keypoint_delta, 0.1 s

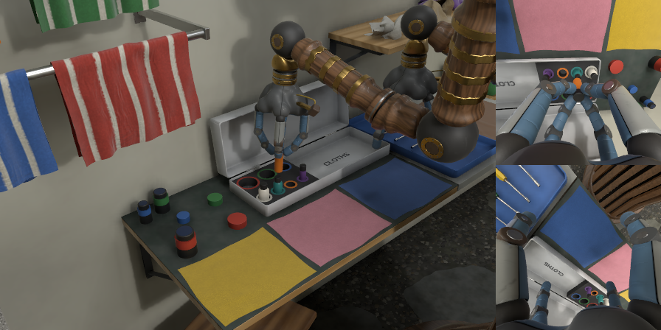R 391 590 1129, 0 100 0, -80 0 -61, 195, tips 0 -110 179, 109 0 179, 0 109 179, -109 0 179. L 54 600 1068, -8 100 -5, -13 -6 -99, 16, tips 0 19 178, 19 0 179, 0 -17 178, -17 0 178. Base. Camera 1541, -2 52 86, 100 5 0

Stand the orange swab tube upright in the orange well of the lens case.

R500500500500500500500500499 L523505517503502515500500486t500492496i487500493m500513493r513500493 B500500500
